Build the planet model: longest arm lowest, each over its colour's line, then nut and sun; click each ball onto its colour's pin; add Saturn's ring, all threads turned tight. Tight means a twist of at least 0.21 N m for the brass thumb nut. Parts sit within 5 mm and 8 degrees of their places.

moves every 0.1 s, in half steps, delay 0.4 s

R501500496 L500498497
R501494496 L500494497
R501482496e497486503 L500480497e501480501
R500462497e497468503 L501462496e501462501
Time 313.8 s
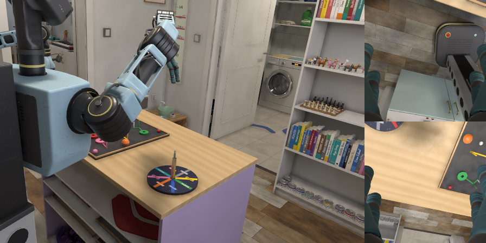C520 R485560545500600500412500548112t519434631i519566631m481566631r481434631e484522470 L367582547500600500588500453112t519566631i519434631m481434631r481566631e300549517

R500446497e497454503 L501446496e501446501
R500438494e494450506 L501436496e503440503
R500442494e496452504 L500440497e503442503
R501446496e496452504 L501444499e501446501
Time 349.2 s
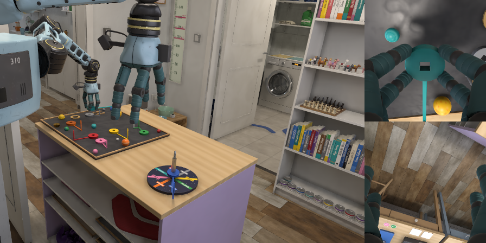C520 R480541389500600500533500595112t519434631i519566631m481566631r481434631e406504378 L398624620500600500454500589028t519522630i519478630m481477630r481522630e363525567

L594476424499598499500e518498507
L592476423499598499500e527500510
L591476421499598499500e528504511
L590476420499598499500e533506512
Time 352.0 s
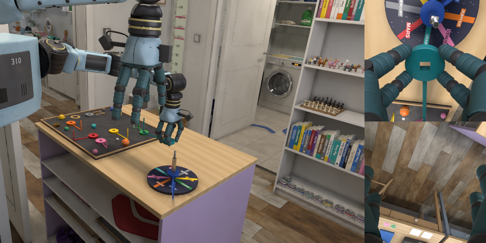C520 R480541389500600500533500595112t519434631i519566631m481566631r481434631e406503377 L499611502500600501434501425028t519522630i519478630m481477630r481522630e440554552

L499498499
hold
hold
hold
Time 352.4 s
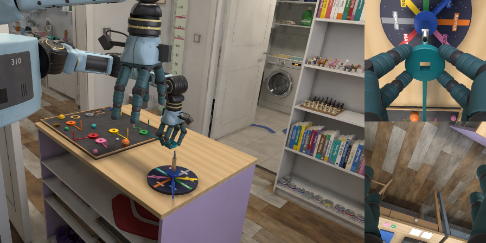C520 R480541389500600500533500595112t519434631i519566631m481566631r481434631e406503378 L499612502501600500431501427028t519522630i519478630m481477630r481522630e441554552

hold
L497496500
hold
hold
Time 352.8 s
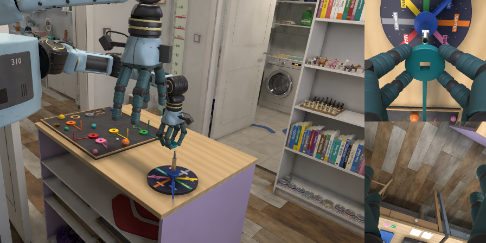C520 R480541389500600500533500595112t519434631i519566631m481566631r481434631e406503378 L499612501501600500431501427028t519522630i519478630m481477630r481522630e441554552

hold
L513504484499500501500
L528510471
L527526473t500491498i499517495m499515496r499484495
L515540484500500500500
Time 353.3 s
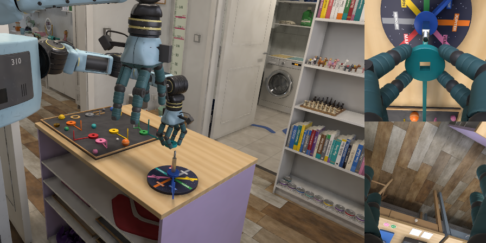C520 R480541389500600500533500595112t519434631i519566631m481566631r481434631e406503378 L499611501501600500431501427028t519522630i519478630m481477630r481522630e441553552

L501548496
L496550499
L494550500
L497552500
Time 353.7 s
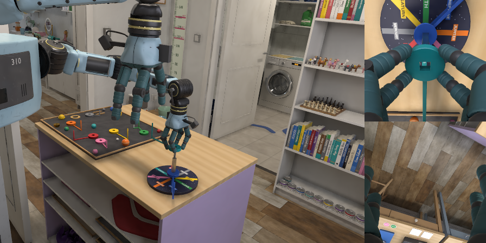C520 R480541389500600500533500595112t519434631i519566631m481566631r481434631e406503378 L504617497500600500432500427028t519522630i519478630m481477630r481523630e445556547

L497560500
L497566500
L497560500
L497546500
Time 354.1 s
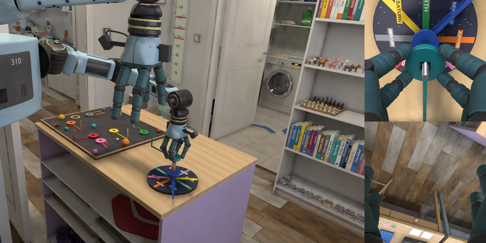C520 R480541389500600500533500595112t519434631i519566631m481566631r481434631e406503378 L504627497500600500432500427028t519522630i519478631m481477631r481523630e445559545

L497526500
L497512500
hold
hold
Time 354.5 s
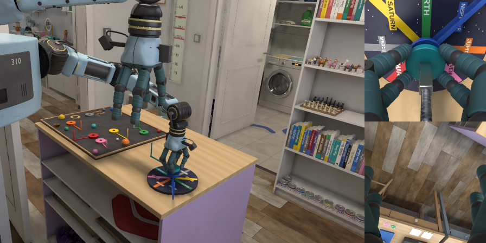C520 R480541389500600500533500595112t519434631i519566631m481566631r481434631e406503378 L504636497500600500431500427028t519522630i519478631m481477631r481523630e445563543

hold
Lt500495499i500508498m500507499r500491498
Lt500499500i500499500m500499500r500499500
Lt500502500i500498500m500498500r500502500
Lt500504500i500496500m500496500r500504500
Lt500508500i500493500m500494500r500507500
Lt500508500i500493500m500494500r500507500
Lt500505500i500495500m500496500r500504500
